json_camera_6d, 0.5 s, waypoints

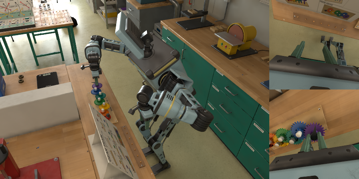R -279 -51 1692, 1 79 62, -20 -60 77, 22. L 55 187 1278, 1 79 62, -36 -57 74, 60. Base. Camera 1131, -1 -79 -62
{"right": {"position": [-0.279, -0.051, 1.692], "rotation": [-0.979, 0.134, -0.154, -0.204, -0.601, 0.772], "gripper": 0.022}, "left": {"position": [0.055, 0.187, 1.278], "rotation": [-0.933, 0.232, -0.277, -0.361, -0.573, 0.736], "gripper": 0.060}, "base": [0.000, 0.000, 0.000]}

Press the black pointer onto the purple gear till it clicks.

{"right": {"position": [-0.279, -0.052, 1.691], "rotation": [-0.979, 0.134, -0.154, -0.204, -0.601, 0.772], "gripper": 0.032}, "left": {"position": [0.055, 0.187, 1.278], "rotation": [-0.933, 0.233, -0.276, -0.361, -0.573, 0.736], "gripper": 0.060}, "base": [0.000, 0.000, 0.000]}
